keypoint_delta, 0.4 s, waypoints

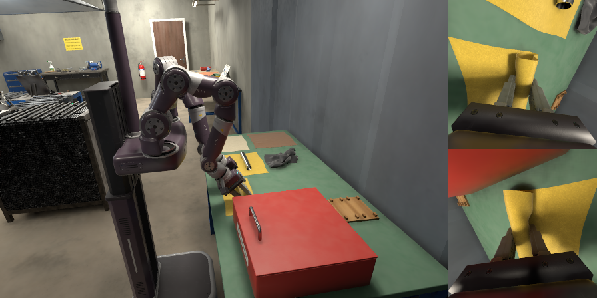R 62 600 882, 62 78 9, -77 63 -10, 31. L 46 600 1001, 62 78 7, 77 -63 10, 31. Base. Camera 631, -2 40 92, 100 4 0

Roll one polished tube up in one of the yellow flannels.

R516498502488512497501497499 L516498503471525497518485504
